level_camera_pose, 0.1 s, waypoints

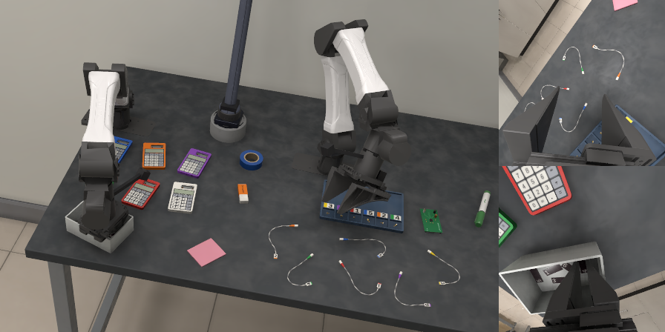R -201 1229 1147, 3 100 5, 87 0 -49, 13. L 295 1125 1165, -33 81 -49, -33 39 86, 75. Camera 1245, 6 66 75, 100 -9 0
R450807537503600505587500451013 L574781541467581451467539586075

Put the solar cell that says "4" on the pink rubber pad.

R450807537502600505587501451004
